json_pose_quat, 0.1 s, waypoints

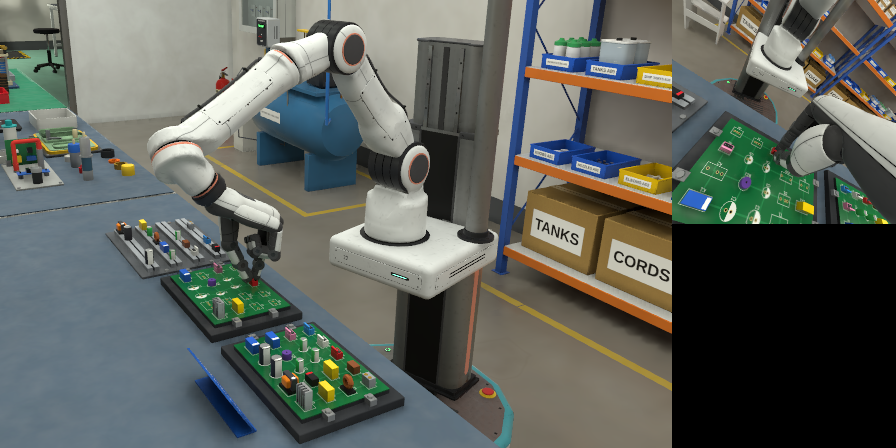R 521 -15 53, -3 2 -100, -93 37 3, 0, tips 22 56 176, 24 74 178, 9 62 97, -14 59 86, -31 57 78. Base. Camera 1356 882 605, -72 -60 -35, -64 76 3
{"arm": {"position": [0.521, -0.015, 0.053], "rotation": [0.005, 0.563, -0.826, -0.016], "gripper": 0.000, "thumb": [0.022, 0.056, 0.176], "index": [0.024, 0.074, 0.178], "middle": [0.009, 0.062, 0.097], "ring": [-0.014, 0.059, 0.086], "little": [-0.031, 0.057, 0.078]}, "base": [0.000, 0.000, 0.000]}

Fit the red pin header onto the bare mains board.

{"arm": {"position": [0.521, -0.016, 0.053], "rotation": [0.002, 0.561, -0.828, -0.015], "thumb": [0.022, 0.054, 0.176], "index": [0.024, 0.075, 0.178], "middle": [0.009, 0.062, 0.098], "ring": [-0.014, 0.058, 0.087], "little": [-0.030, 0.057, 0.078]}}
